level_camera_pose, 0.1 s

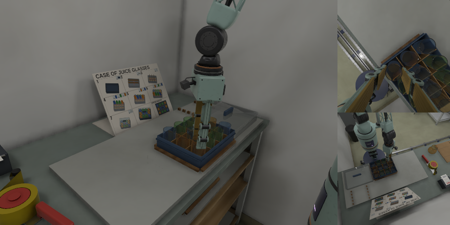R 134 399 687, 0 100 0, -9 0 100, 52. Camera 1363, 2 40 91, 100 -5 0
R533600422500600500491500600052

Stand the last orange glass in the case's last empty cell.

R534603422500600500491500600042
